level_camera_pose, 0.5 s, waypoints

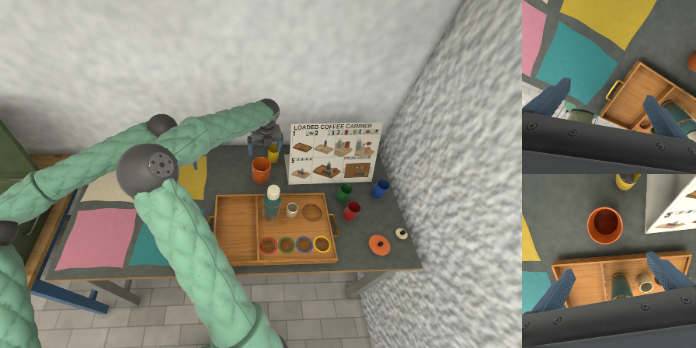R 40 827 704, 0 100 0, 98 0 19, 108. L -275 776 557, 0 100 0, 94 0 34, 110. Base. Camera 1902, 2 82 58, 100 -3 0
R510707426500600500598500519108 L431694389500600500594500534110 B500500500

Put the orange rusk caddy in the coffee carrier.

R508740435500600500600500504108
